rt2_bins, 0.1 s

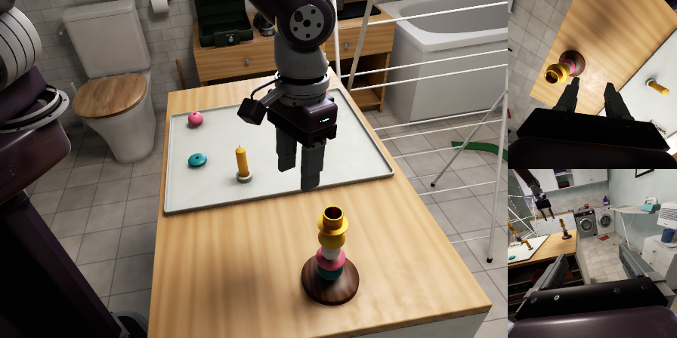R 231 -238 182, 70 71 -7, 71 -70 2, 94. L 415 427 192, 2 -11 -99, -97 22 -4, 47. Base. Camera 693 110 565, -58 49 -65, 70 70 -10

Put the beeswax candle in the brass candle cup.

0 128 128 128 128 128 128 0 119 130 126 125 129 151 127 128 128 128
